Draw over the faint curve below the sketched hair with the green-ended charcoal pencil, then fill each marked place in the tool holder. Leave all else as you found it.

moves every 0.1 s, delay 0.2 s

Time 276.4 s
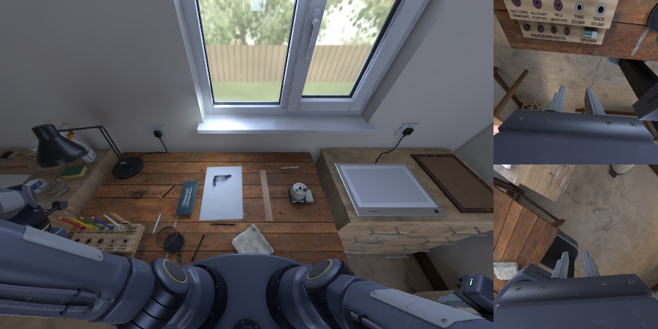C550 R613630249500600500564500423027e545535234 L359643276499591458600501499038e409541264 E500550

L548499537485500500500
L546501537486499500500
L539506537488499499500e489518541
L525518538492500499500e488523544
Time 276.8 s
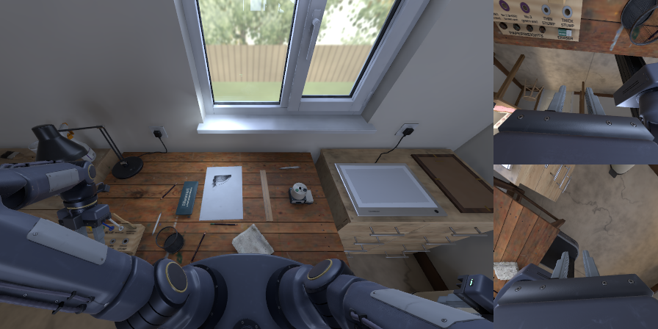C550 R613630249500600500564500423027e545535234 L377640287499581442600500499038e408543272 E500550

L513530542496500499500e488530549
L503539543
L498543543500500500500
L496545544
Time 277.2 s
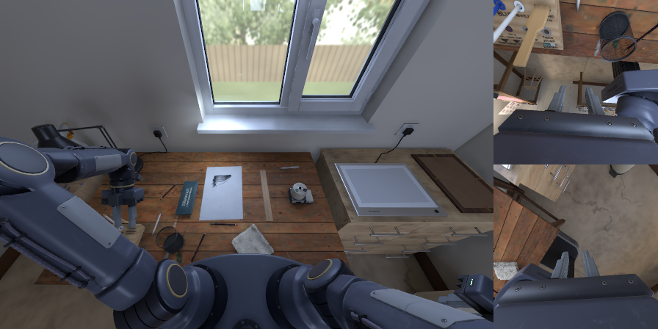C550 R613630249500600500564500423027e545535234 L392647306499571429600500499038e403553291 E500550

L495545543
L495545541
L495543536
L496534520
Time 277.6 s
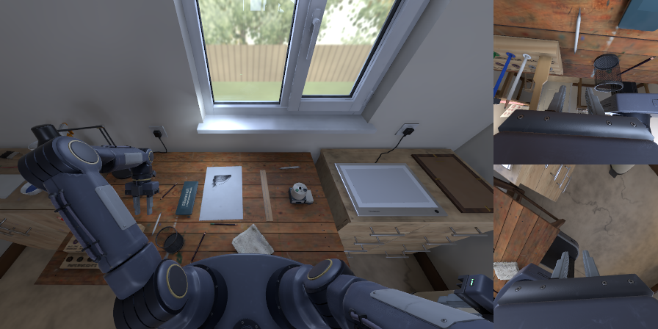C550 R613629249500600500564500423027e545535234 L391663322499570429600500499038e401571311 E500550

L497525505
L498516499
L499509499
L499504499
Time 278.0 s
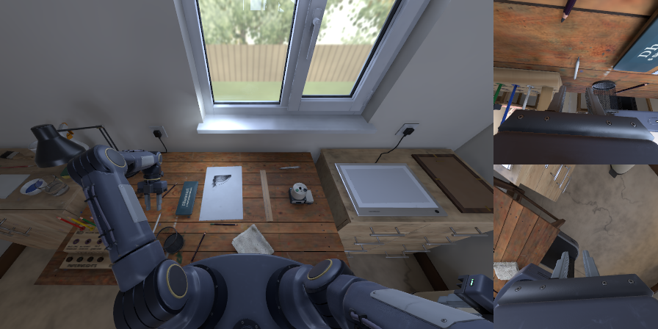C550 R613629249500600500564500423027e545535234 L390681334499570429600500499038e401586321 E500550

hold
L500500499
hold
hold
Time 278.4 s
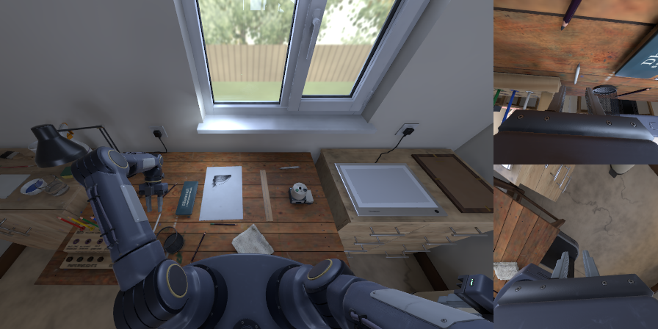C550 R613629249500600500564500423027e545535234 L389684334499571429600500499038e401588321 E500550

L500499499
hold
hold
hold
L499500498
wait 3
L501508491500501500490
L502518484500502500485
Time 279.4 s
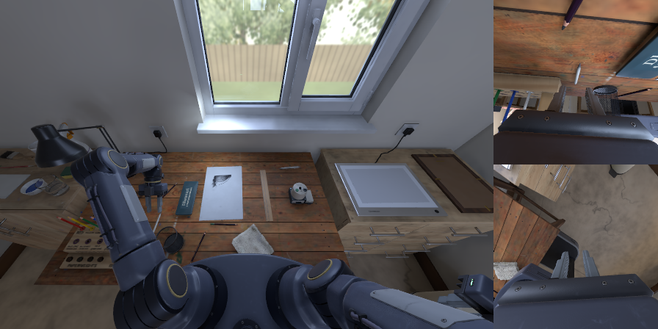C550 R613629249500600500564500423027e545535234 L389684334499571429600500499038e400588321 E500550

L501519482500502500500
L500515484500502500484
L500511487
L500509489
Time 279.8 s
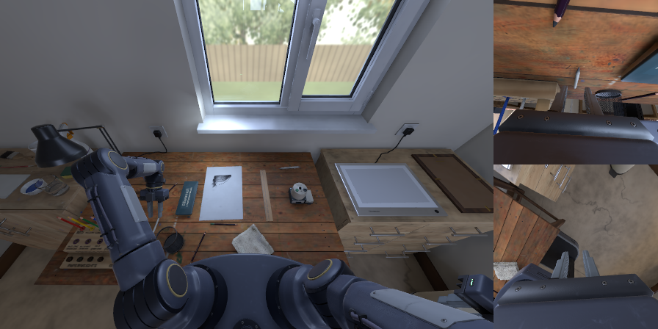C550 R613629249500600500564500423027e545535234 L389690329498570429600500497026e400589321 E500550

L500507492
L500506495
hold
hold
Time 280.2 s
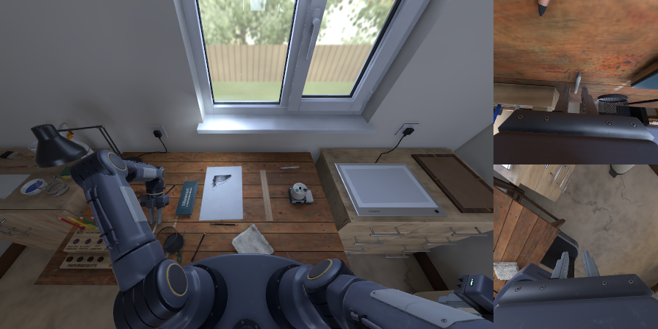C550 R613629249500600500564500423027e545535234 L389695324497570429600500496022e398590321 E500550

L501499500501500500478
hold
L500500499500500500500
L500500499
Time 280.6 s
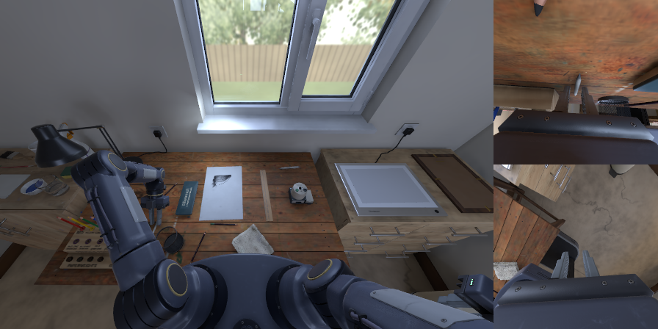C550 R613629249500600500564500423027e545535234 L389696324497571429600500496022e398590321 E500550

hold
hold
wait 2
L500487498e497491494
L500473496501500500500
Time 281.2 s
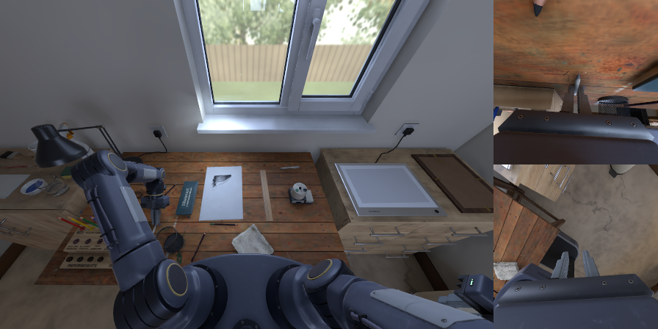C550 R613629249500600500564500423027e545535234 L389696324497571429600500496007e398590321 E500550

L502462490502500500500
L506456483504500500500
L508450477505499500500
L508450473507499499500
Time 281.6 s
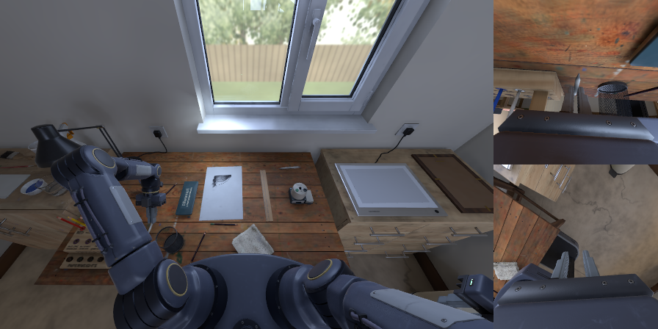C550 R613630249500600500564500423027e545535234 L390684321497572431600500495007e398582316 E500550

L503455471511499499500
L495462472515499499500
L484469472522499499500
L476476473527499499500
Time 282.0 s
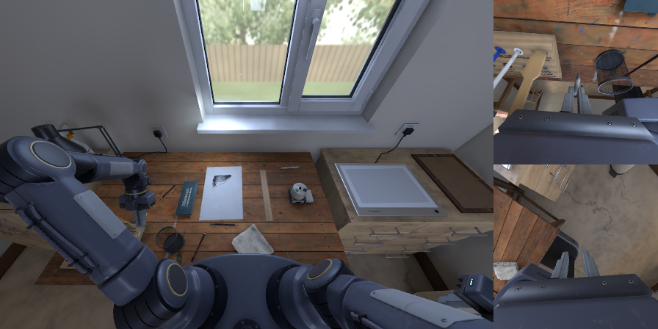C550 R613630249500600500564500423027e545535234 L392664310498582442600500496007e400559298 E500550

L472480474530498499500
L470483477531498499500
L468492483530499500500
L465502489529500501500
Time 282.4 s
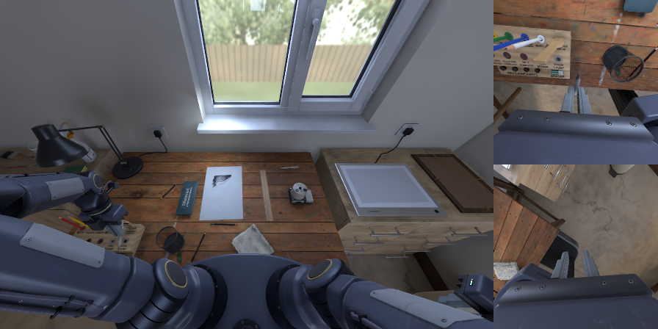C550 R613630249500600500564500423027e545535234 L381654299501598480600499499007e408542268 E500550

L462515497526500501500
L460525503524500501500
L463529509522500501500
L471527514520500501500
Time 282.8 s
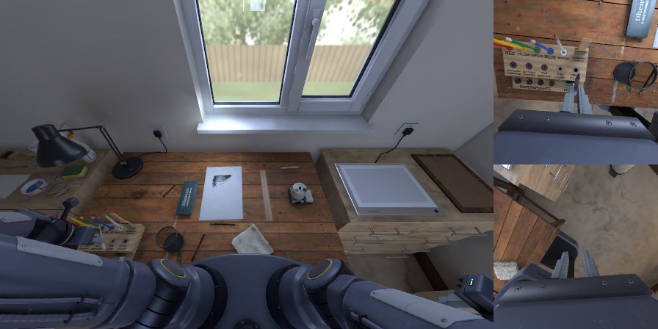C550 R613630249500600500564500423027e545535234 L366657296501598520600499499007e412539260 E500550

L483523518516500500500
L494516520511500500500
L500510518507500500500
L501505512504500500500
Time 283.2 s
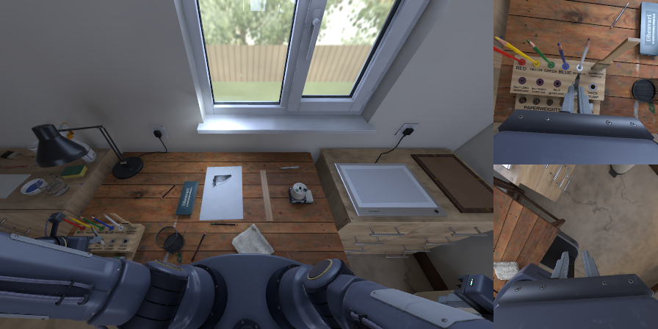C550 R613629249500600500564500423027e546535234 L355668301500590545600499500007e397548264 E500550

L501502506503501500500
L501501503
L501500502
hold
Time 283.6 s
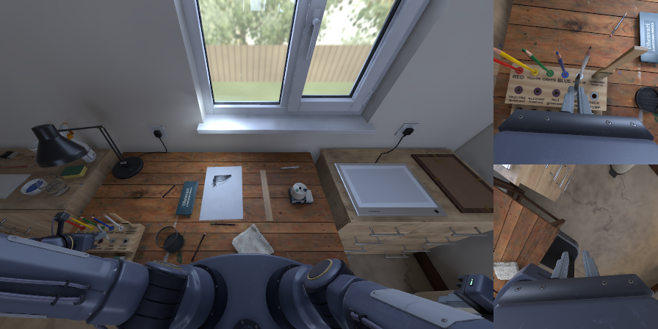C550 R613630249500600500564500423027e545535234 L355670305500587550600500500007e392552264 E500550

hold
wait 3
L502500501
hold
hold
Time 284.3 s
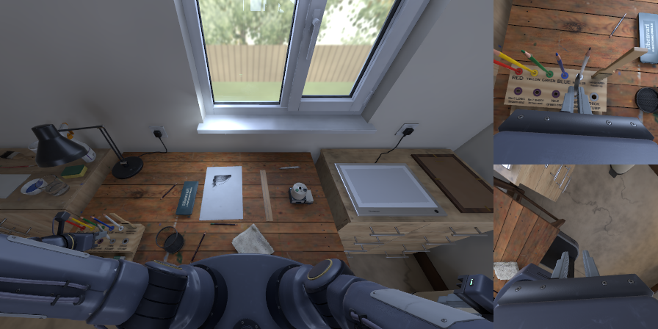C550 R613630249500600500564500423027e545535234 L355670306500587550600500500007e392552264 E500550

L500499500
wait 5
L501504497505500500500
L501508495509500500500
L500509494510500500500
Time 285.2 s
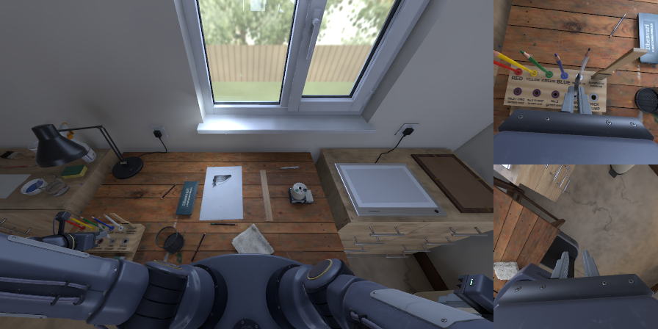C550 R613630249500600500564500423027e545535234 L355670306501586551600500499007e392552264 E500550

L500508495510500500500
L500508496509500500500
L500508496508500500500
L501508497507500501500
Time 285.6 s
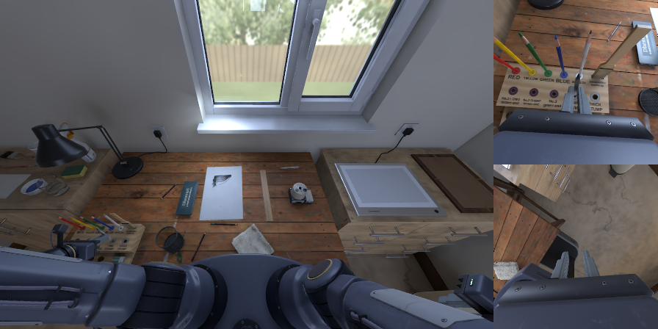C550 R613629249500600500564500423027e545535234 L355675304501578563600500499007e386557260 E500550

L501508497506499501500e489512488
L501504498504500500500
hold
L501500500500500500500
